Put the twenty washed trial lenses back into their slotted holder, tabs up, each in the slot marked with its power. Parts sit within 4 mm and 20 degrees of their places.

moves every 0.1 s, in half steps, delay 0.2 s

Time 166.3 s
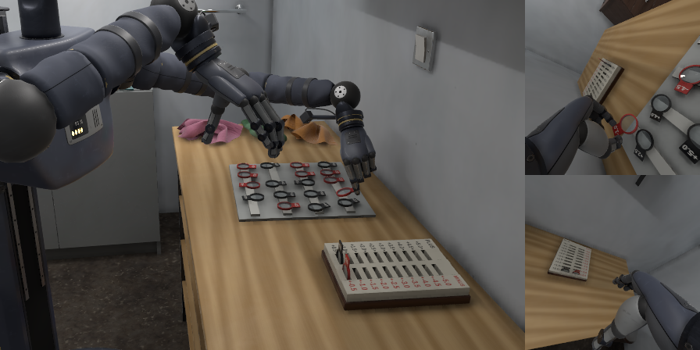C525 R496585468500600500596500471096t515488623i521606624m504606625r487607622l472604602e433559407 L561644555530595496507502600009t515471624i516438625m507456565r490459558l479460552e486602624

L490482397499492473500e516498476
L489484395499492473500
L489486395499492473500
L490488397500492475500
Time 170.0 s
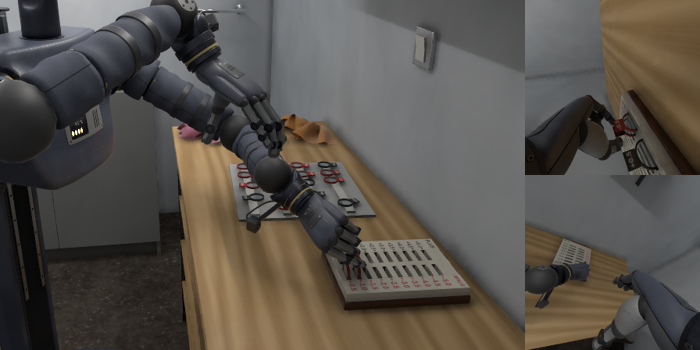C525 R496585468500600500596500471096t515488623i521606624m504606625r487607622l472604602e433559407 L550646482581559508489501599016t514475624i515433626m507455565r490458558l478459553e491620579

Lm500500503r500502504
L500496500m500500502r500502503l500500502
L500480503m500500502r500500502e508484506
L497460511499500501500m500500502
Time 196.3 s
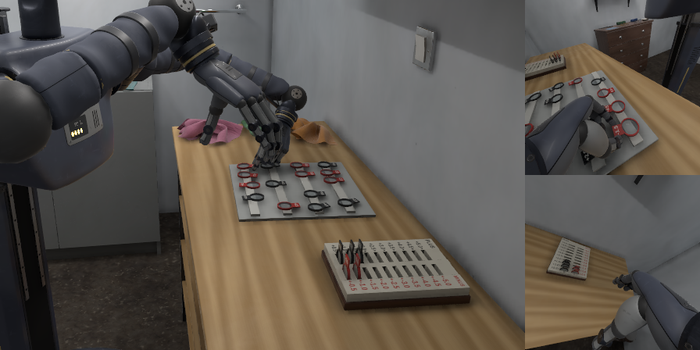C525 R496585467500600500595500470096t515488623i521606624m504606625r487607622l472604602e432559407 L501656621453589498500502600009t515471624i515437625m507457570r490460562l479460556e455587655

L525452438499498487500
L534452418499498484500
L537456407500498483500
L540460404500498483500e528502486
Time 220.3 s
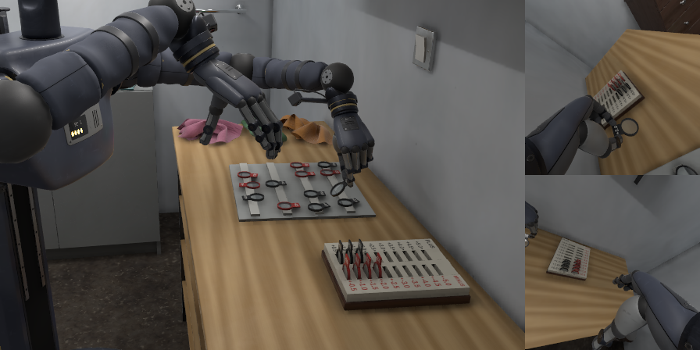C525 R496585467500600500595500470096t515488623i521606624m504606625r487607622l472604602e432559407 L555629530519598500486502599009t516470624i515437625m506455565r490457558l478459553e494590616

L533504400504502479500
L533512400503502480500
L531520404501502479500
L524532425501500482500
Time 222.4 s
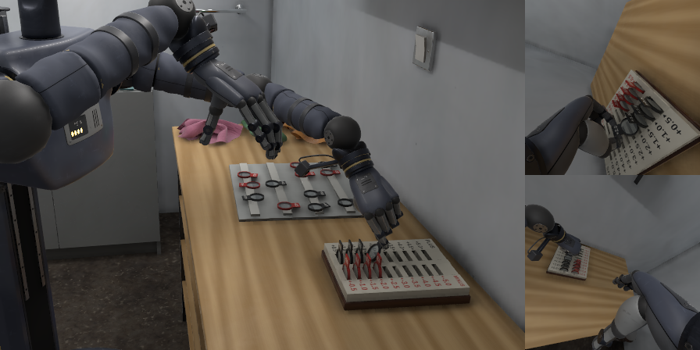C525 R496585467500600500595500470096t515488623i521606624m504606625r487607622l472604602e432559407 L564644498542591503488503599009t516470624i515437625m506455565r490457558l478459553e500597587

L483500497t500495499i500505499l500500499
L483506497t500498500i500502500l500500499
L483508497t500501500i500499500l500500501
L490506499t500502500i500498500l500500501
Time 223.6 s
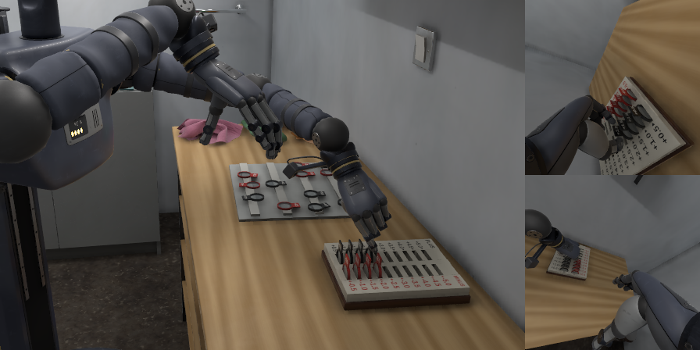C525 R496585467500600500595500470096t515488623i521606624m504606625r487607622l472604602e432559407 L559643498541591503488502599016t515475624i515431626m506457569r490459561l478460556e500597590

L500454576499500507500m500500502r500500502l500500502
L501466598499498510500m500500502r500500502e487480578
L501480603499500510500m500500502l501500502e483484576
L501492603499500510500m500500502r500500502
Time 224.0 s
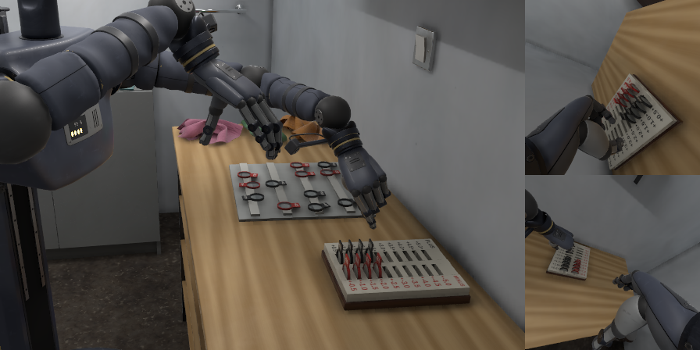C525 R496585467500600500595500470096t515488623i521606624m504606625r487607622l472604602e432559407 L559635515536593502487503599016t515475624i515431626m506457571r490459564l478460558e498593602

L500498602499498510500m500500502r500501501
L501500603500498511500m500500502r500501501
L500504605500500511500m500499502
L500508605499500510500
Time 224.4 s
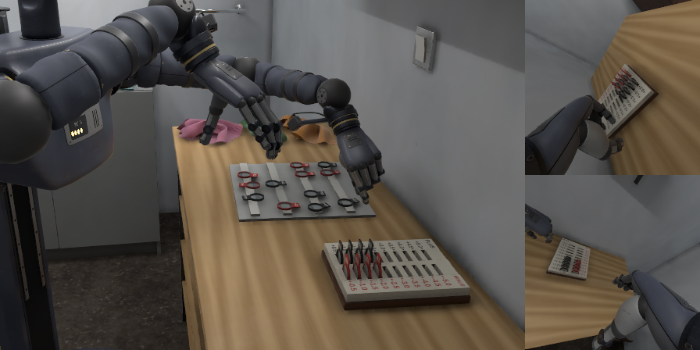C525 R496585467500600500595500470096t515488623i521606624m504606625r487607622l472604602e432559407 L559635534530595502487503599016t515475624i515431626m506457573r490459565l479460559e492592618

L501508603499500510500
L501510603500498511500e470490547
L501512603499498510500
L501516603499500510500
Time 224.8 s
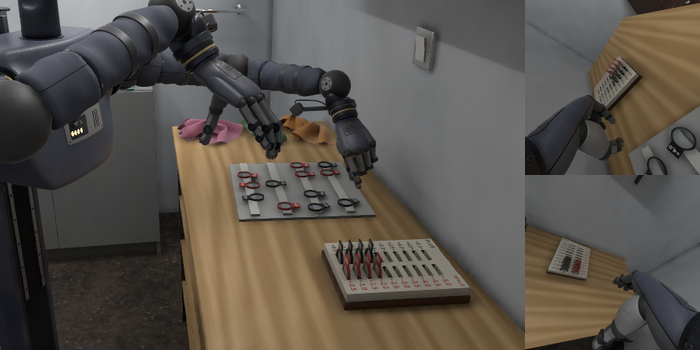C525 R496585467500600500595500470096t515488623i521606624m504606625r487607622l472604602e432559407 L558636556523597501486503599017t515475624i515431626m507456574r490460566l479460559e485592629

L501518603499500510500
L501518603501498510500
L501518603501498510500
L500520602499500510500
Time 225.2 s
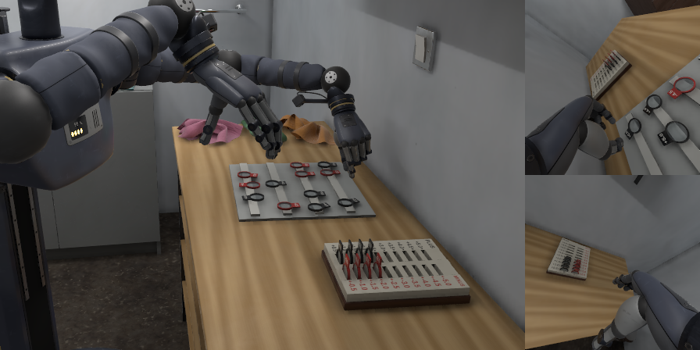C525 R496585467500600500595500470096t515488623i521606624m504606625r487607622l472604602e432559407 L558641582515599500485502599017t515475624i515431626m507456574r490460566l479460559e479592637

L501522600499500510500
L501526600499498510500e496500504
L501526598499498510500e501498499
L501524583500500508500
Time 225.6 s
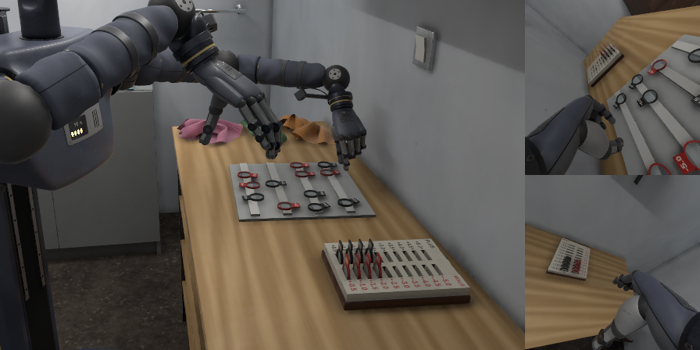C525 R496585467500600500595500470096t515488623i521606624m504606625r487607622l472604602e432559407 L558646604508600498484503599017t515475624i515431626m507456574r490460566l479460559e477593639

L500524562
L500520537500500503500
L499516521
L500508508501500501500
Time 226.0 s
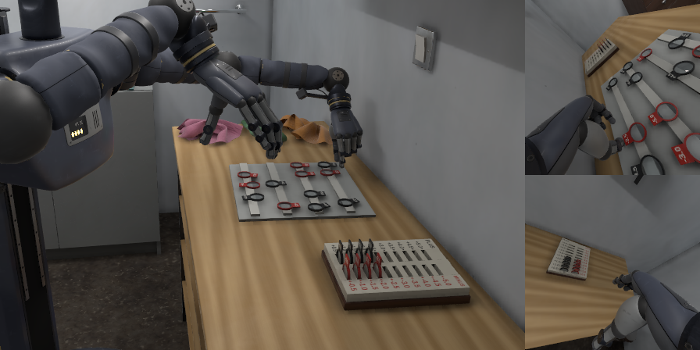C525 R496585467500600500595500470096t515488623i521606624m504606625r487607622l472604602e432559407 L558650615505600498484503599017t515475624i515431626m507456574r490460566l479460559e478594637

hold
hold
hold
hold
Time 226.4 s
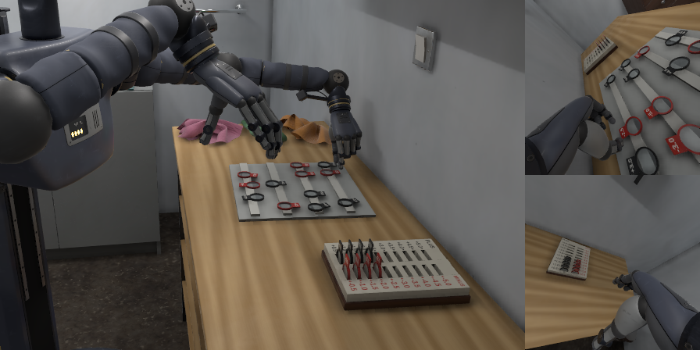C525 R496585467500600500595500470096t515488623i521606624m504606625r487607622l472604602e432559407 L558651616504600498484503599017t515475624i515431626m507456574r490460566l479460559e479594637

L499518501501498501500
L499534501500498503500
L499532501
L500520500t500496500i500505500
L499508499t500495500i500506500
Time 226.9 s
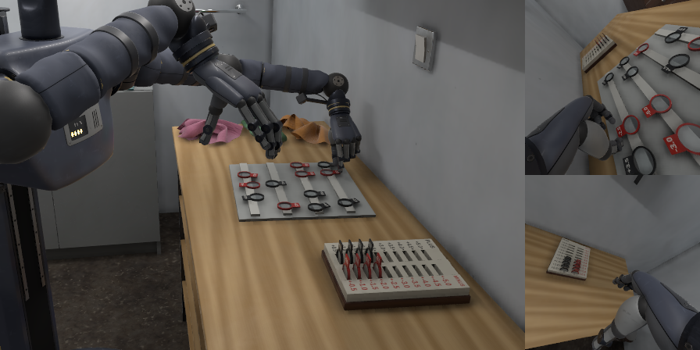C525 R496585467500600500595500470096t515488623i521606624m504606625r487607622l472604602e432559407 L558656616503600498483502599017t515475624i515431626m507456574r490460566l479460559e479596635

L499502499500500497500i500506500
Lt500499500i500502500
Lt500495499i500506498m500500498r500500499l500500499
Lt500493498i501508498m500500497r500500497l500500497
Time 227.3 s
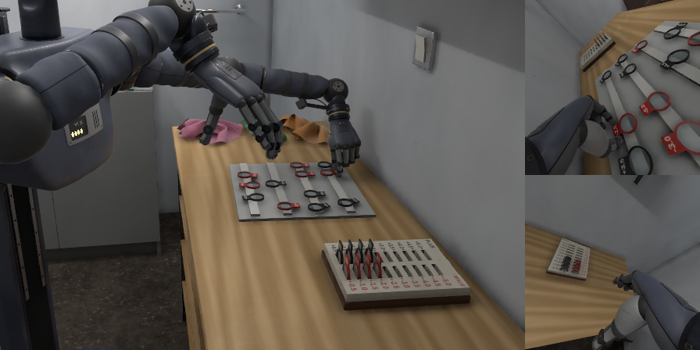C525 R496585467500600500595500470096t515488623i521606624m504606625r487607622l472604602e432559407 L558657616504600498483503599010t515471624i515436626m507456575r490460566l479460559e479597636

L500498500t500492498m500500497
L499490496501500499500m500500497r500500497
L500482489m500500497r500500497l501499498
L503472472500500494500m500500497l501499498
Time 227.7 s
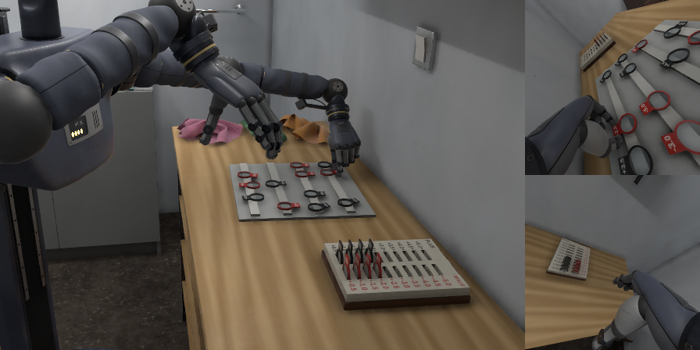C525 R496585467500600500595500470096t515488623i521606624m504606625r487607622l472604602e432559407 L558657616504600498483502599008t515470624i515437625m507456572r490460563l479460557e479596636

L504466451501500490500m500500497r500500497l500500498
L506462426503500486500m500500497l500500498
L506460407504502482500e490486513
L507462397503502480500t501493498m500500497r499499499l500499498e497484506
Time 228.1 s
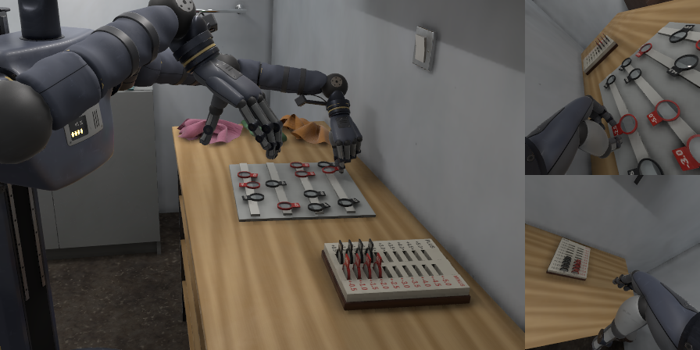C525 R496585467500600500595500470096t515488623i521606624m504606625r487607622l472604602e432559407 L559650606511599500483502599009t515470624i515437626m507456567r491460559l479460554e476594639

L509468393501502479500
L507474391501500479500
L507474391501500479500r500499499
L507476391503502477500
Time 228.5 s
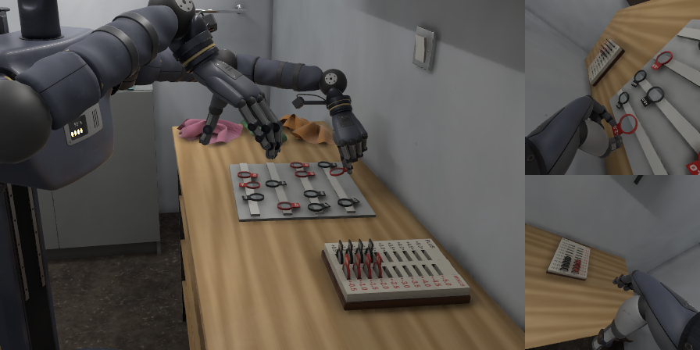C525 R496585467500600500595500470096t515488623i521606624m504606625r487607622l472604602e432559407 L561643583526597502485502599008t515470624i515437626m507456564r490459558l478459552e477592639

L509478393503502477500
L510480391503502477500e531500463
L509482390501500479500e535498456
L509482390501500479500e537498452
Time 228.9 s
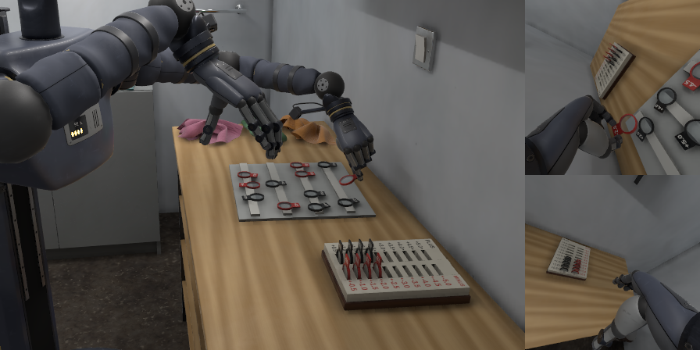C525 R496585467500600500595500470096t515488623i521606624m504606625r487607622l472604602e432559407 L564638560541591504486502599008t515470624i515437626m507456564r490458557l478459552e483593632

L507486391504502479500e538506442
L509486390504502479500e535506439
L509488390503500477500
L510492391503500477500
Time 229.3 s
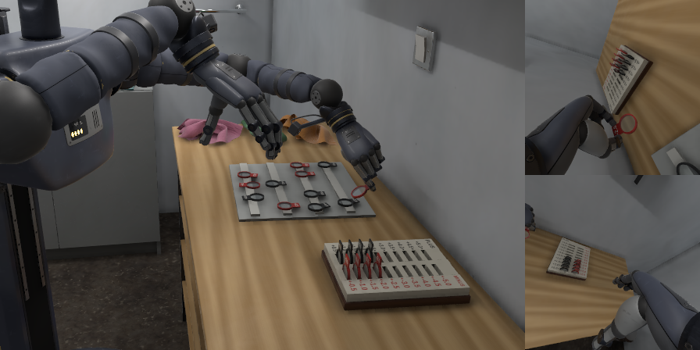C525 R496585467500600500595500470096t515488623i521606624m504606625r487607622l472604602e432559407 L566634536555584506487502599008t515470624i515437626m507456564r490458557l478459552e491593620

L510494391503502477500
L510496391503502477500
L509500390503500477500
L509506390503500477500
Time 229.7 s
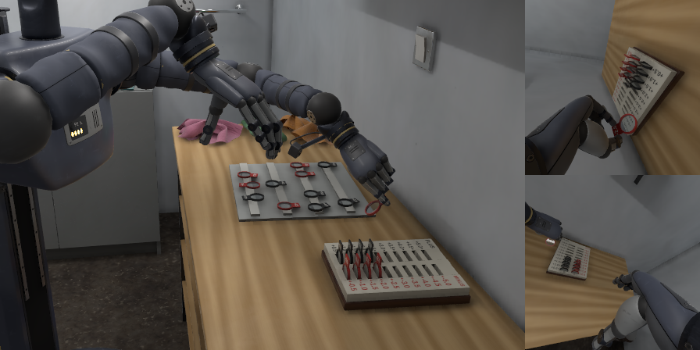C525 R496585467500600500595500470096t515488623i521606624m504606625r487607622l472604602e432559407 L569633515566575507488501599008t515470624i515437626m507456564r490458557l478459552e497596603

L509514395503502477500
L507522414503502480500
L506526435501500484500
L503526463
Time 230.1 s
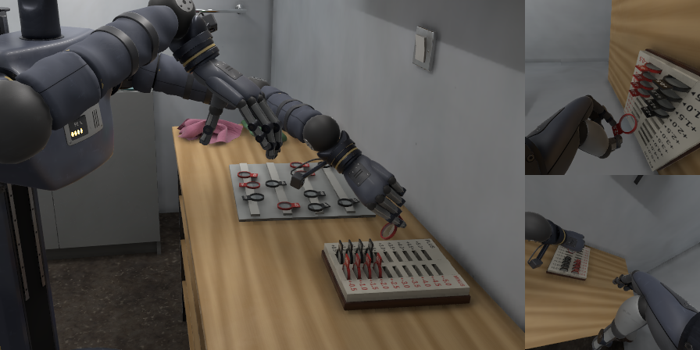C525 R496585467500600500595500470096t515488623i521606624m504606625r487607622l472604602e432559407 L572634490578562508489501599008t515470624i515437626m507456564r490458557l478459552e499602583

L501522484
hold
hold
hold
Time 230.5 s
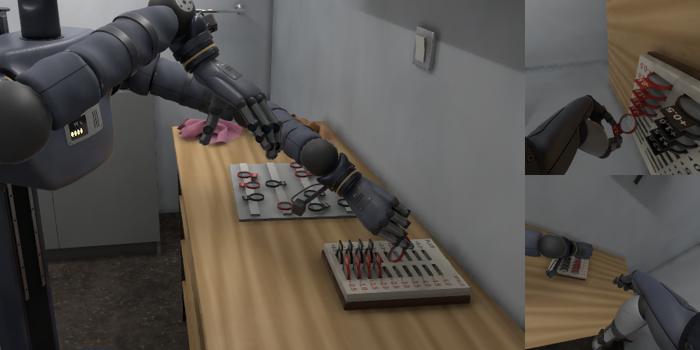C525 R496585467500600500595500470096t515488623i521606624m504606625r487607622l472604602e432559407 L572639485580559509489501599008t515470624i515437626m507456564r490458557l478459552e498605577

hold
hold
L500522500500502497500
L501540499
L500536500
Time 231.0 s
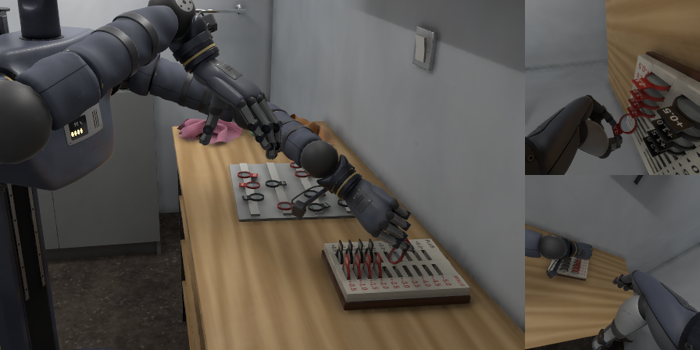C525 R496585467500600500595500470096t515488623i521606624m504606625r487607622l472604602e432559407 L572640485581559508489501599008t515470624i515437626m507456564r490458557l478459552e498606577

L499516499
L494506500
L490500499
L486498500
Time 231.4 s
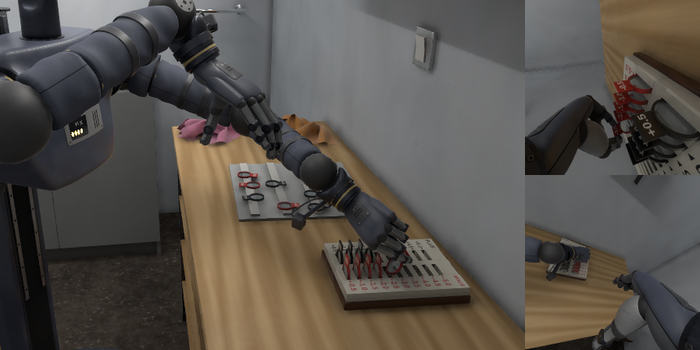C525 R496585467500600500595500470096t515488623i521606624m504606625r487607622l472604602e432559407 L572645485581558508490501599008t515470624i515437626m507456564r490458557l478459552e497609577

L484496499e501496507
L482496499
L480500497t501495499i500505498
L480504497t500498500i500502500
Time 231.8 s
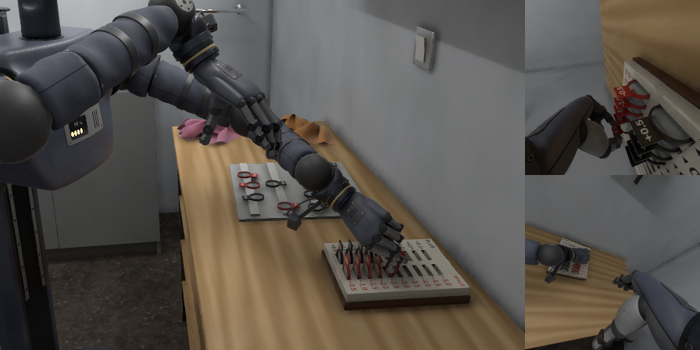C525 R496585467500600500595500470096t515488623i521606624m504606625r487607622l472604602e432559407 L569645485581558508490501599008t515470624i515437626m507456564r490458557l478459552e497608578

L482508499t500501500i500499500
L489506500t500502500i500498500
Lt500503500i500497500
Lt500504500i500496500
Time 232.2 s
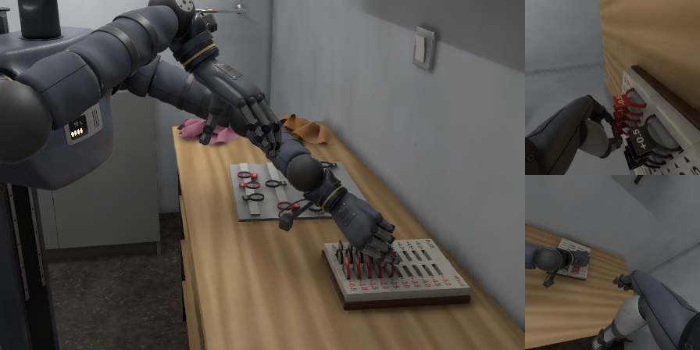C525 R496585467500600500595500470096t515488623i521606624m504606625r487607622l472604602e432559407 L565646484581558508489501599010t515471624i515436626m507456564r490458557l478459552e496610579

Lt500503500i500496500m500500502r500500502l500501502
Lm500500506r500500504l500501504
Lm500501507r500501503l500501503
Lm499500506r500500502
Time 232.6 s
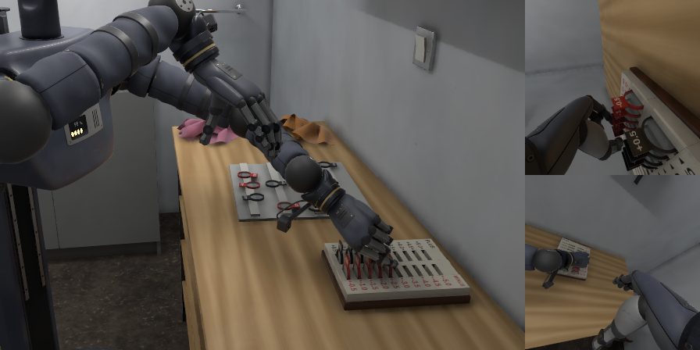C525 R496585467500600500595500470096t515488623i521606624m504606625r487607622l472604602e432559407 L565646484581558508489501599016t515475624i515431626m507456567r490459559l478460554e496610579

L500498500m499501503r500500502l500500502
L497484500m500500502r500500502
L494466503m500500502r500500502
L483444514r500500502l500500502
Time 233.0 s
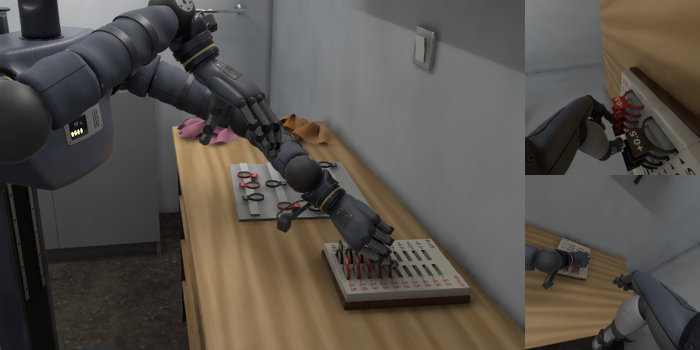C525 R496585467500600500595500470096t515488623i521606624m504606625r487607622l472604602e432559407 L565645484581558508490501599016t515475624i515430626m506457573r490459562l478460557e496610579

L467432527500500503500r500500502
L450440541499500504500l501500501
L438462551499500504500r500501501
L429486557501500504500r500501501l501501501e493496566
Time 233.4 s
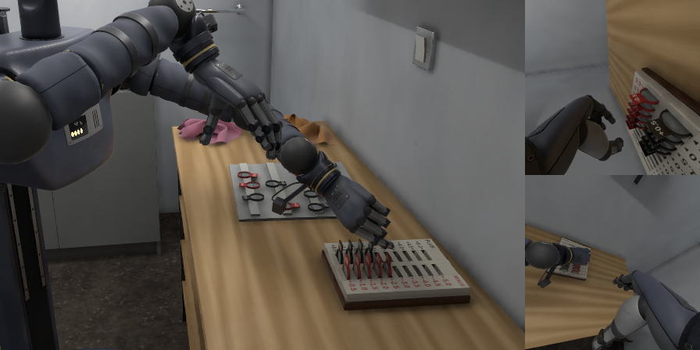C525 R496585467500600500595500470096t515488623i521606624m504606625r487607622l472604602e432559407 L558632489580559507490502599016t515475624i515430626m506457574r490459565l478460559e498605587

L426502559500500506500e487502566
L426514559e482510566
L429522557500498506500
L443522545
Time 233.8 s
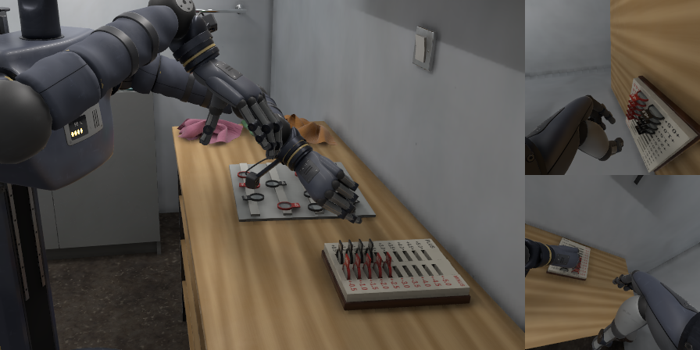C525 R496585467500600500595500470096t515488623i521606624m504606625r487607622l472604602e432559407 L543631501579561507490502599016t515475624i515430626m506457574r490460566l479461559e495606601

L459518532500500503500
L479512518
hold
hold
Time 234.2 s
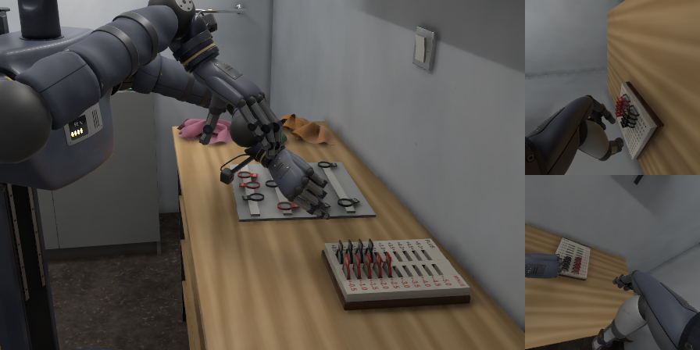C525 R496585467500600500595500470096t515488623i521606624m504606625r487607622l472604602e432559407 L533635509577563507490502599016t515475624i515430626m506457574r490460566l479461560e492608609

hold
B500500501
B500500511
B500500528
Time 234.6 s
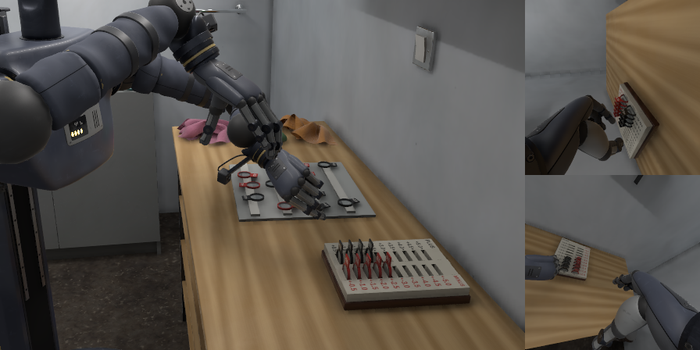C525 R496585467500600500595500470096t515488623i521606624m504606625r487607622l472604602e432559407 L533635509577563507490502599016t515475624i515430626m506457574r490460566l479461560e492608609

R501500504 B500500546
L500500506 B500500557
L500500506 B500500561
B500500557
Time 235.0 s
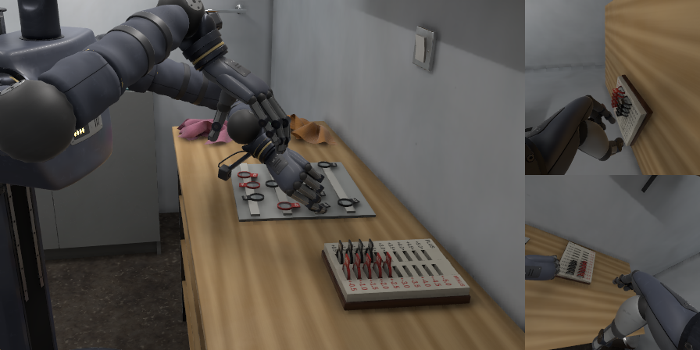C525 R501585477500600500598500480096t515488623i521606624m504606625r487607622l472604602e446559413 L535635523576563514480502598016t515475624i515430626m506457574r490460566l479461560e482608621

B500500545
B500500527
hold
R500500494 L500500494
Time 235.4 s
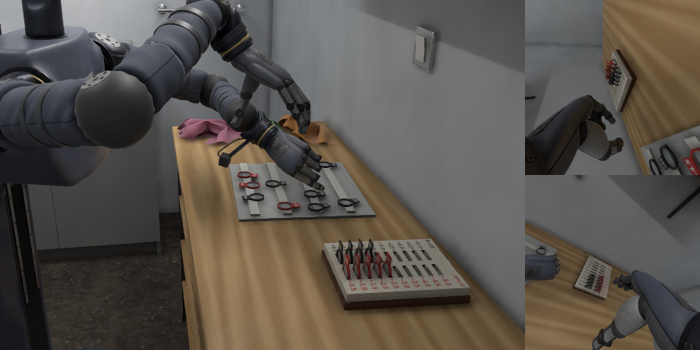C525 R508585497500600500600500495096t515488623i521606624m504606625r487607622l472604602e462559423 L535635547573563526465502594016t515475624i515430626m506457574r490460566l479461560e468608634

hold
hold
hold
hold
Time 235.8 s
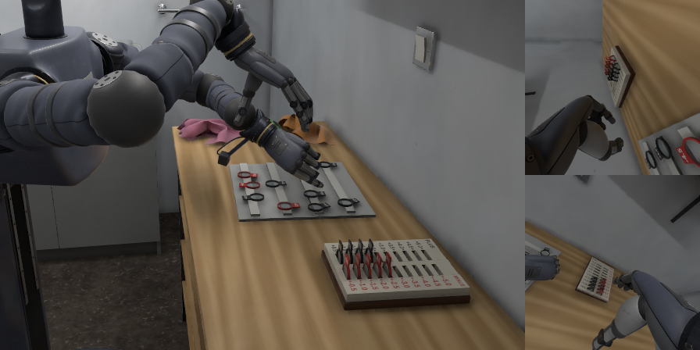C525 R509585496500600500600500495096t515488623i521606624m504606625r487607622l472604602e462559423 L534635547573563526465502594016t515475624i515430626m506457574r490460566l479461560e469608633

hold
hold
L490504510500502503500
L479510524497506506500t500497500i500505500
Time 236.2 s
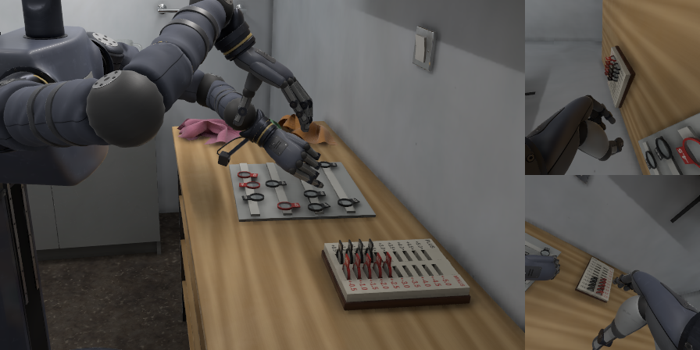C525 R509585496500600500600500495096t515488623i521606624m504606625r487607622l472604602e462559423 L534635547573563526465502594016t515475624i515430626m506457574r490460566l479461560e469608633

L460520542496512510500t500496500i500506500
L448526558494514514500t500496500i500506499
L442530564496516516500t500496500
L442532564497516517500t501500500i500502500
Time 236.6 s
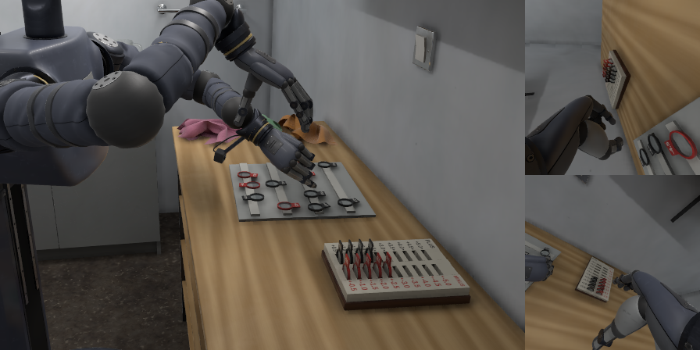C525 R509585496500600500600500495096t515488623i521606624m504606625r487607622l472604602e462559422 L528638553571568520471502596011t515472624i515435626m506457574r490460566l479461560e460606644

L442532561496516518500t500497499i500505499m500500499r500500499l500500499
L445532558497516517500t500499500i499500500m500499500r500500501l501500500
L455530551497514514500t500495499i500504499m500500499r500500499l500500499
L465526538497510511500t500501500i500499500m500500501r500500501l500500501
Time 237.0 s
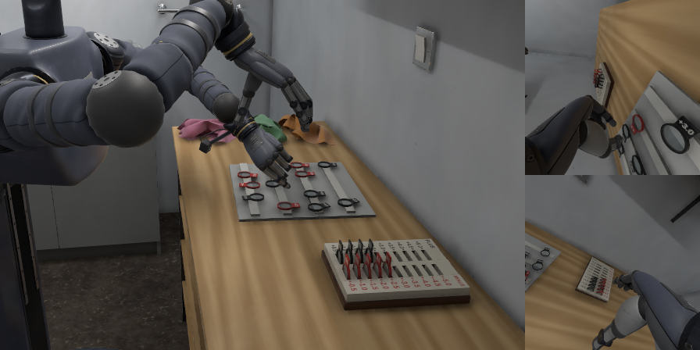C525 R509585496500600500600500495096t515488623i521606624m504606625r487607622l472604602e462559422 L516645566564576510482502598006t515469624i516439625m506457574r490460565l479461559e446599657

L477518525499506507500t500497499i501504499m500500499r500500499l500500499
L489512514501504504500t500501501i500498501m500500501r500500501l500500501
L494508506500502503500t500499500i500501500m500499500r500500499l501500500
Lt500496499i500504499m500500497r500500497l500499498
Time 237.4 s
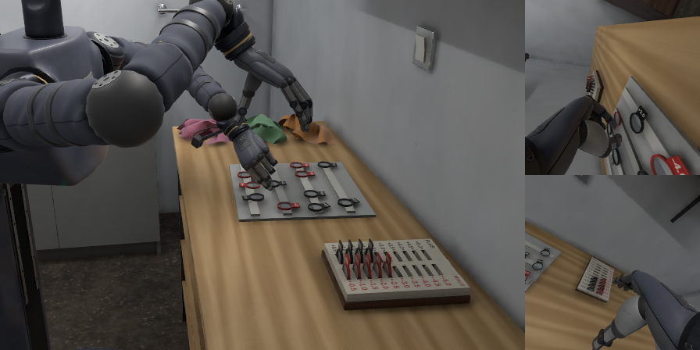C525 R509585497500600500600500495096t515488623i521606624m504606625r487607622l472604602e462559422 L508650573559580505489502599004t515467623i516441624m506457573r490460565l479461559e439595662

Lt500501500i500498500m500500501r500500501l500500501
Li499497501r500500501l500500501
Li499496501m500500502
Lt500501501
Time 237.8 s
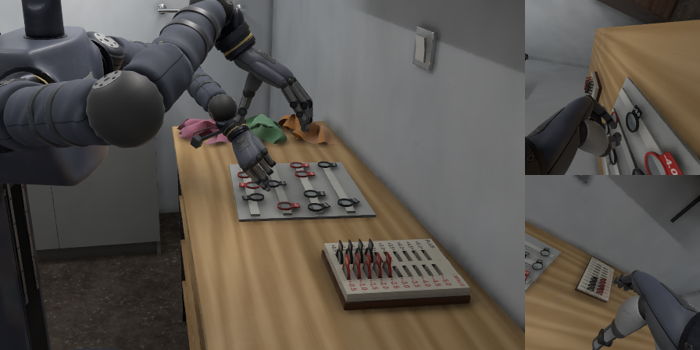C525 R509585497500600500600500495096t515488623i521606624m504606625r487607622l472604602e462559423 L508651573559581504489503599003t515466623i516441624m506457573r490460565l479461559e439595662

hold
hold
L497516500
L494532500503500500500
L494532500
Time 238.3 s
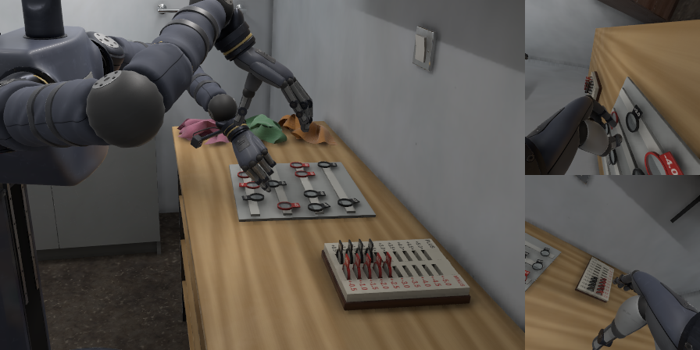C525 R509585496500600500600500495096t515488623i521606624m504606625r487607622l472604602e462559423 L508653573558581505489502599006t515468624i515438625m506456574r490460566l479461560e439595662

L496522499
L493510499
L487504499
L487500499
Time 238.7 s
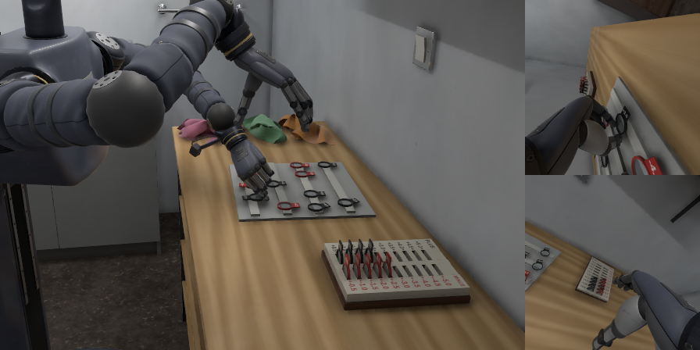C525 R509585497500600500600500495096t515488623i521606624m504606625r487607622l472604602e462559423 L506657573559581505489501599006t515468624i515438625m506456574r490460566l479461560e439598661

L490498499
L494492500
L497484500t500504500i500496500
L483474497500496500500t500507500i500493500
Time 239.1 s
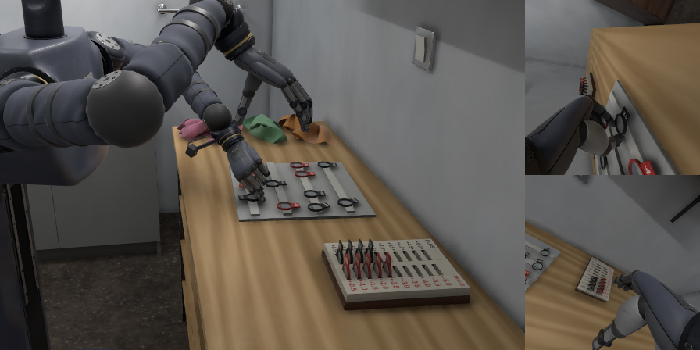C525 R509585497500600500600500495096t515488623i521606624m504606625r487607622l472604602e462559423 L505656573558581505489501599006t515468624i515438625m506456574r490460566l479461560e438598662

L463470494500494500500
L442480490500492500500t500504500
L435492489500492500500
L458496491499494499500
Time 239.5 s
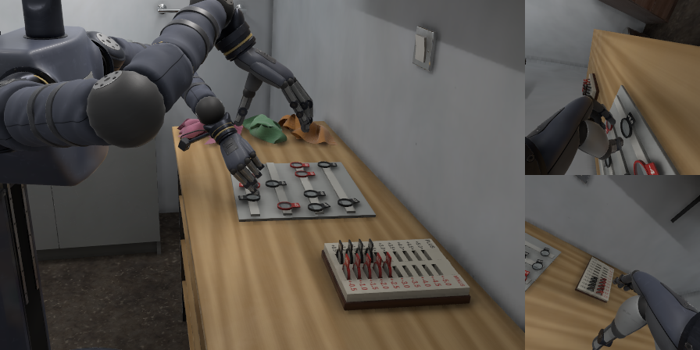C525 R509585496500600500600500495096t515488623i521606624m504606625r487607622l472604602e462559423 L495652572558581508484501599016t515475624i515432625m506456574r490460566l479461560e435596663

hold
hold
hold
hold
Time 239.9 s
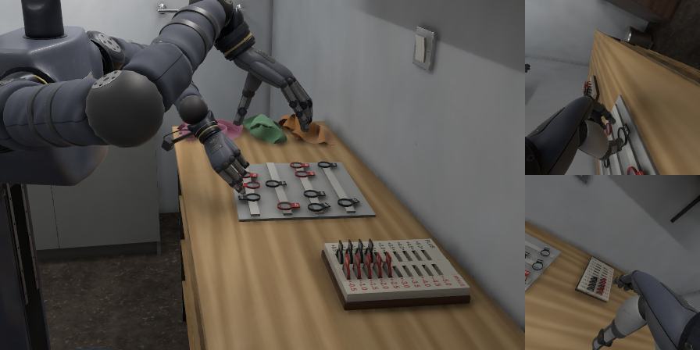C525 R509585496500600500600500495096t515488623i521606624m504606625r487607622l472604602e462559423 L492651571559581509482502598016t515475624i515432625m506456574r490460566l479461560e433597664

hold
L497512500503502486500
L494526500506504472500
L492530500506504466500
L492526500506504469500
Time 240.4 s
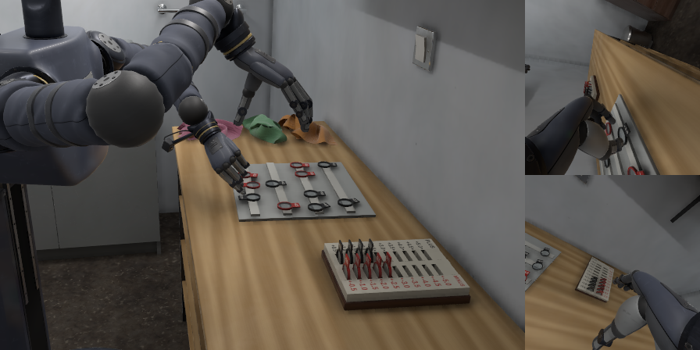C525 R509585496500600500600500495096t515488623i521606624m504606625r487607622l472604602e462559423 L492654571566574510484502599016t515475624i515431625m506456574r490460566l479461560e431600664

L494520500503504480500e490514499
L500514500t500494500i500503500
L501508501500500500500i500504500
L500502500500500503500t500494500i500504500
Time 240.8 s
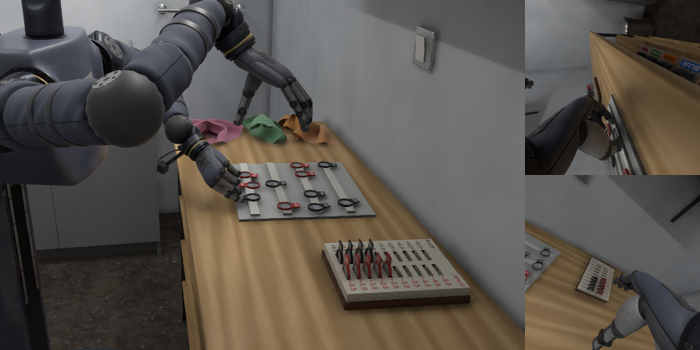C525 R509585496500600500600500495096t515488623i521606624m504606625r487607622l472604602e462559423 L491658571577563509487502599015t515474625i516432625m506456574r490460566l479461560e428603663

Li500504500
Lt500496499i500504499m500500499l500500499
Lt500495499i500504499m500500497r500500497l500500497
Lt500493498i500505498
